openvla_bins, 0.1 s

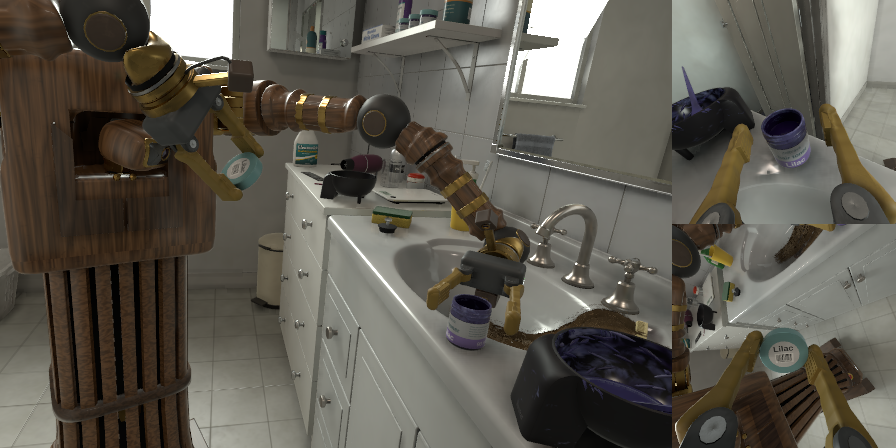R -122 -69 545, 41 55 72, -30 83 -46, 53. L 174 108 557, -52 32 -79, -85 -21 47, 84. Camera 285, 9 -96 -27

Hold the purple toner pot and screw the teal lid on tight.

128 128 128 128 128 128 112 128 131 127 128 128 128 213
